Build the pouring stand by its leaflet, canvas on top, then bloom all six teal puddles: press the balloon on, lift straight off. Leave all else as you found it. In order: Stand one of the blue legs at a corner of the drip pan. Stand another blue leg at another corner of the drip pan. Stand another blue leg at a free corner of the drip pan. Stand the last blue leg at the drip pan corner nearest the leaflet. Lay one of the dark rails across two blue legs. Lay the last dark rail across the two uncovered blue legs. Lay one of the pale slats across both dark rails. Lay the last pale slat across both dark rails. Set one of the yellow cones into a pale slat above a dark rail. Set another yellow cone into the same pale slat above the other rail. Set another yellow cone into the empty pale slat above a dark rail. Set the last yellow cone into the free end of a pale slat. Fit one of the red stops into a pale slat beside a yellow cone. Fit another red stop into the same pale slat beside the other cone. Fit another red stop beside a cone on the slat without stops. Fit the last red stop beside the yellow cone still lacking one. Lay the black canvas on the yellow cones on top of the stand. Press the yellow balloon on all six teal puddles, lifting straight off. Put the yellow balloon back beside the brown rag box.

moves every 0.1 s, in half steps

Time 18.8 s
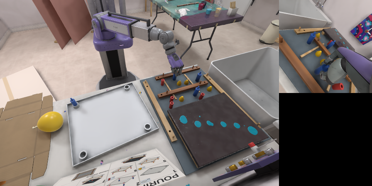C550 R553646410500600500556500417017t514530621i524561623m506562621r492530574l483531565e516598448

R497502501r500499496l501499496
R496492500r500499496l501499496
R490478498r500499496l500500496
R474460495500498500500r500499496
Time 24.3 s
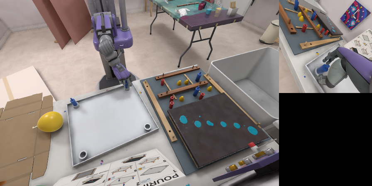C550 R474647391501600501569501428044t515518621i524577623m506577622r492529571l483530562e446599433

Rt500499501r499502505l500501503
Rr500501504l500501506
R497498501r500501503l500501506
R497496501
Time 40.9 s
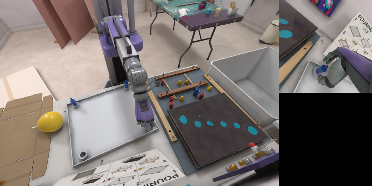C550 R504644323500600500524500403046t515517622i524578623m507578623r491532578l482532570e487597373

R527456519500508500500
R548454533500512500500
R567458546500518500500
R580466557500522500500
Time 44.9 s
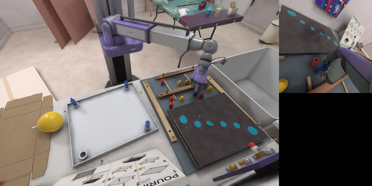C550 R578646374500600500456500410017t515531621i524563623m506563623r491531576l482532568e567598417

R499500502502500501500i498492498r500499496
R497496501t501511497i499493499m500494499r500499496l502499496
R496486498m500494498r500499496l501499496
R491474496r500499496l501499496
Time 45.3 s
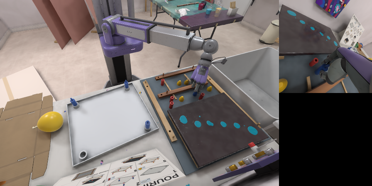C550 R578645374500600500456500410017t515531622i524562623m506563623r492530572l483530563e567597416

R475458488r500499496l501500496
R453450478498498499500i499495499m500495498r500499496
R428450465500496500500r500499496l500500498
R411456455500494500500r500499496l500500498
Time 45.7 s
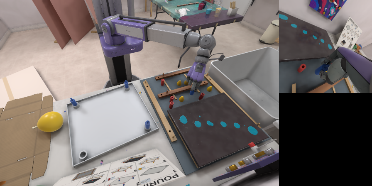C550 R568636369500600501458500409017t515530622i524562623m506562622r492529568l484530559e559590413

R399464447500492500500
R395470445498492499500t502514495i499494498m500494498r500500496l500501499
R395478445498494499500t502516494i498493498l500501499
R394482444499494502500t502518494i498491498m500492497
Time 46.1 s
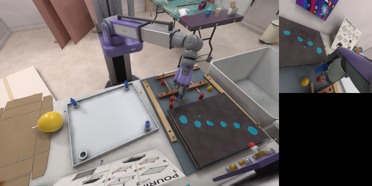C550 R547631357500600500462500407017t515531621i524563623m506563623r492528565l483531557e540585404

R392484444499494502500t502517494r500501498
R394488444500494500500t502516494
R394490444500494500500
R392492444498492499500
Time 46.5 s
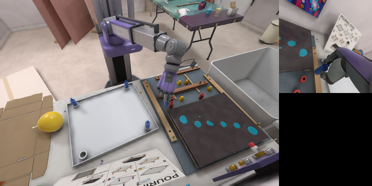C550 R526629345500600501467501406017t515531621i524562623m507563623r492529564l483531556e521583395

R392492444497492501500
R391494445499494502500
R394494444500494500500
R392496444498494499500
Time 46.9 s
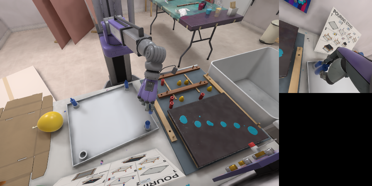C550 R505628333500600501472501404017t515531621i524562623m507563623r492529564l483531556e502582385

R394496444498494499500
R393496446499492502500
R392496444499492502500
R393496446500494500500
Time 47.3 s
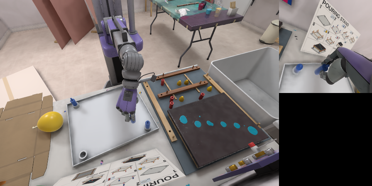C550 R484628321500600500477500403017t515531621i524562623m507563623r492529564l483531556e483582374

R392498444498494499500
R394498444498494499500
R392502444499494502500
R394504447499494502500
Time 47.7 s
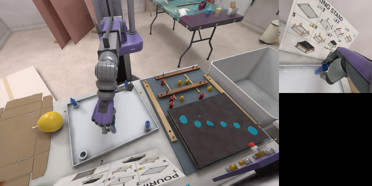C550 R463629309500600501481501402017t515531621i524562623m507563623r492529564l483531556e464582363

R395508445497492501500
R394512444498492499500
R394518444500494500500
R398522449500494500500
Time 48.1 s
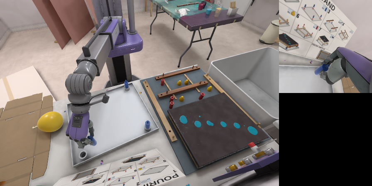C550 R442632297500600501486501401017t515531621i524562623m507563623r492529564l483531556e445584352

R414528456
R434532467497496501500
R458532481
R477526492
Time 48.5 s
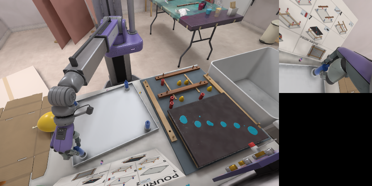C550 R430639291500600500489500401017t515531621i524562623m507563623r492529564l483531556e432590344

R495512497
R499502502500500500500
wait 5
R501498503
hold
hold
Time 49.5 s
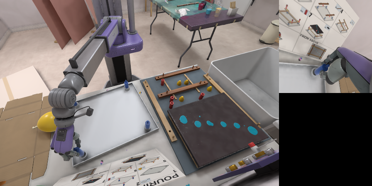C550 R430640291500600500489500401017t515531621i524562623m507563623r492529564l483531556e432592344

hold
R501496503
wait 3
R502504501496500498500
R502510501495500497500
R501518503
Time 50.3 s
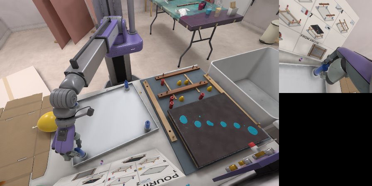C550 R431640290501600499489499401017t515531621i524562623m507563623r492529564l483531556e432593344

R499522502
R499524502
R499520502
R499516502
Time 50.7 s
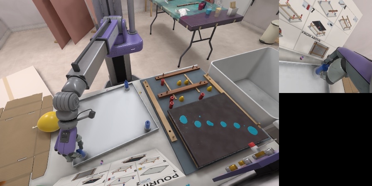C550 R431646290501600498489498401017t515531621i523562623m507563623r492529564l483531556e432598345

R499512502
R501506503
hold
hold
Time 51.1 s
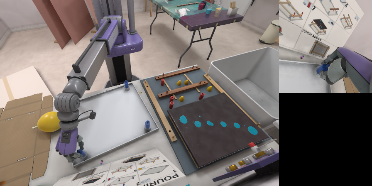C550 R431647291501600498489498401017t515531621i523562623m506562623r492529564l483531556e432599345

R499502502
hold
Rt501509497i499496499m500496498
Rt499500500i499500500m500501500r500500501
Rt500499500i500501500r500500501
Rm500501500r500500499
Rt501500500i500501500m500501500r500500499
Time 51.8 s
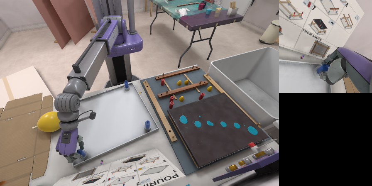C550 R431648291501600498489498401020t515529622i523563623m507564623r492529565l483531556e432599345

Rt500499500i500501500m500501500
Rt500495500i500506500m500505500r500500501
Rt500491500i500511500m500508500r500500505l500500502
Rt500490500i500512500m500511500r500499506l500500509
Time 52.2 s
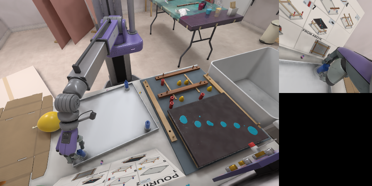C550 R431648291501600498489498401030t515524622i523569623m507569623r492529566l483531557e432599345

Rt500490500i500510500m500510500r499502509l499500507
Rt500495500r499501505l500500507
Rr499501503l500501506
Rr500501504l500502506
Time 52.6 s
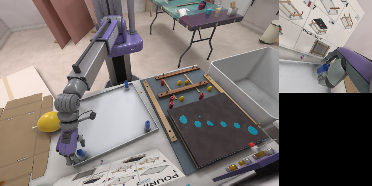C550 R431648291501600498489498401048t515516622i523579623m507579623r492530575l483531566e432599345

Rr500501503
R499496502
hold
R499494502l500500501
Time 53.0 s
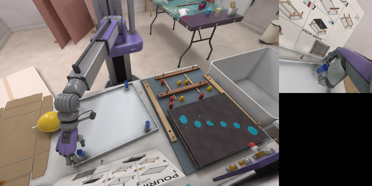C550 R431648291501600498489498401048t515516622i523579623m507579623r492531578l482533570e432599345

hold
R501494503
R501492503
R499486502
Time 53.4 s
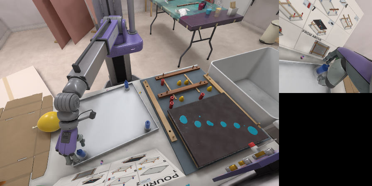C550 R431647291501600498489498401048t515516622i523579623m507579623r492531578l482532570e432599345

R499476502
R506462505
R516444512500498500500
R535438525500496500500
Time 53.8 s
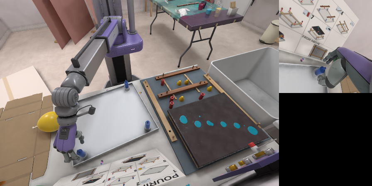C550 R433638292501600498489498401048t515516622i523579623m507579623r492531578l482532570e433593346

R554442540500494500500
R572456553500492500500
R586472562500492500500
R595484566500492500500
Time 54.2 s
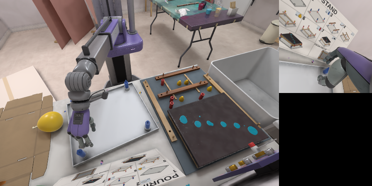C550 R448631303501600498494498400048t515516622i523579623m507579623r492531578l482532570e443585355

R597490567500492500500
R598494569502490501500
R596496569503490499500
R597496567501490498500
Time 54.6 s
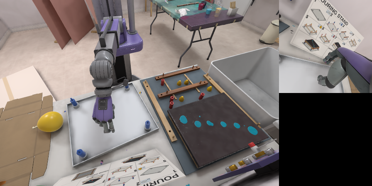C550 R467630317501600498501498400048t515516622i523579623m507579623r492531578l482532570e459585368

R595498566501490498500
R597498567500490500500
R596500569502492501500
R594500568503492499500
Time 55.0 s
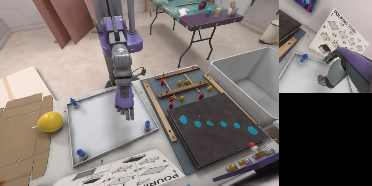C550 R487630330500600498507498400048t515516622i523579623m507579623r492531578l482532570e473585381

R595502566501490498500
R595502566501490498500
R596502569500490500500
R595502566503492499500
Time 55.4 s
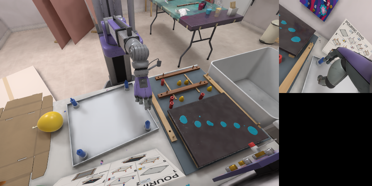C550 R506631344500600498513498401048t515516622i523579623m507579623r492531578l482532570e488586394

R597502567503490499500
R597502567501490498500
R594504568500490500500
R594506568500490500500
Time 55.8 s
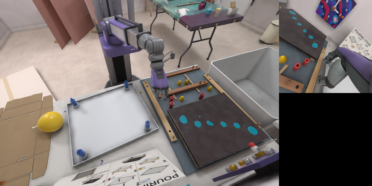C550 R525632358500600499520499402048t515516622i523579623m507579623r492531578l482532570e502586405

R595506566503490499500
R595508566503492499500
R597510567501492498500
R593512567500490500500
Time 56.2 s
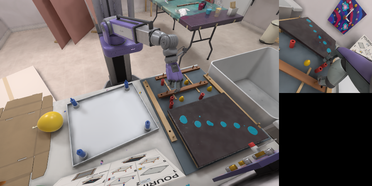C550 R544634371500600499525499403048t515516622i523579623m507579623r492531578l482532570e517588416

R593514567501490498500
R583520558501492498500
R570528550501494498500
R548532535502494501500
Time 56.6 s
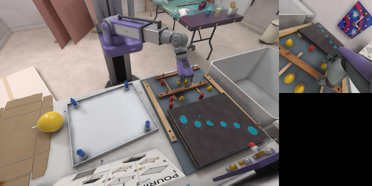C550 R559638382500600499530499405048t515516622i523579623m507579623r492531578l482532570e530592425

R527528519
R510518507501498498500
R501508503
hold
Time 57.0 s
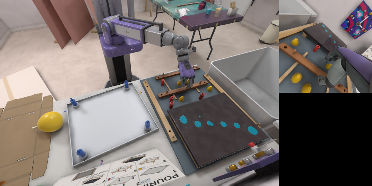C550 R563643384500600500532500405048t515516622i523579623m507579623r492531578l482532570e532595427

hold
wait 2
R496498500
hold
hold
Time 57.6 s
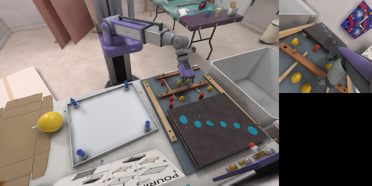C550 R562643384500600500532500405048t515516622i523579623m507579623r492531578l482532570e532595427

R498498499
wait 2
R497514501t500501500i500501500m500498500
R498530499t500505500i500498500m500495500
R498540499500502500500t500508500i500494500m500492500
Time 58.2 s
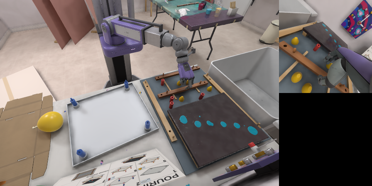C550 R562646384500600500532500405046t515517622i523579623m507577623r492531578l482532570e532598427

R497540501t500510500i500491500m500490500
R499532502t500509500i500491500m500489500
R499524502t500509500i500492500m500495500
R497514501t500503500i500492500m500495500
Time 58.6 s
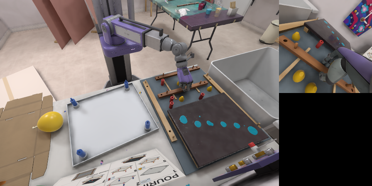C550 R563653384500600500531500405024t515528622i523568623m507565623r492531578l482532570e532604427

R497508501t500499500i500496500m500499500
Rt501506498i500495499m499494498r500500498l501500499
Rt502515494i499493498m499492496r500499496l501499496
Rt503521492i499491497m499490495
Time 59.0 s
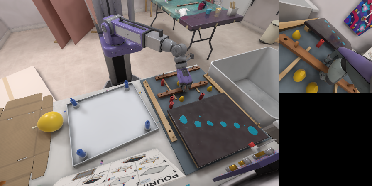C550 R562654384500600500531500405020t515529622i524564623m506564622r492531577l482532568e532605427

Rm500490496r500499496l502499496
Rt502519493i499490497m500489496r500499496l502500496
Ri499490498r500499496l501500496
Rr500499496l501499496
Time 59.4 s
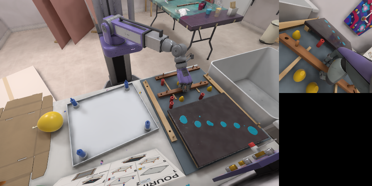C550 R562654384500600500531500405019t515530621i524564622m507563622r492530572l484531563e532605427

Ri498490498l501499501
hold
hold
Rl501500503
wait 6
R496486498
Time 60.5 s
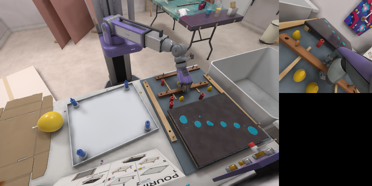C550 R562654384500600500531500405019t515530621i523564623m507563622r492529572l484530563e532605427

R492472498500502500500
R478458494500510500500
R465450490500520500500
R447452482500530500500
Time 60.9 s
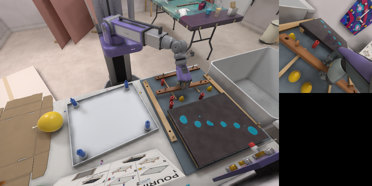C550 R559647383500600500525500403019t515530621i523564623m507563622r492529572l484530563e531599427

R435456479500536500500
R428466475500540500500
R428472475500540500500
R426478475500542500500
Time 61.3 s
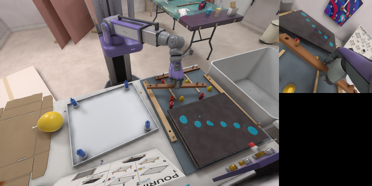C550 R546640378501600500499500400019t515530621i523564623m507563622r492529572l484530563e525593424

R425478476499540502500
R425478476499542502500
R426480475499540502500
R426480475500542500500
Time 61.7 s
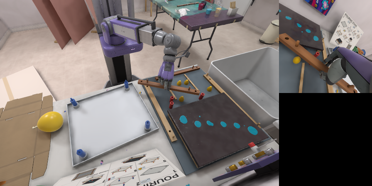C550 R532636373500600500471500404019t515530621i523564623m507563622r492529572l484530563e520590420

R426480475500542500500
R427480477500542500500
R426482475499540502500
R426482475499540502500
